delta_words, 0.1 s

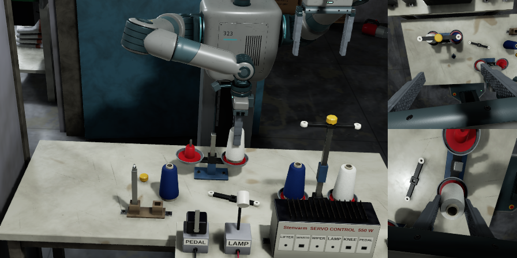R 184 1009 1688, 0 100 0, 1 0 100, 53. L 385 631 1554, 0 100 0, -100 0 -9, 128. Base. Camera 1169, 2 50 86, 100 -4 0

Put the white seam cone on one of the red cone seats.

R left 1 tipaway 0 open 23 L right 0 B500500500
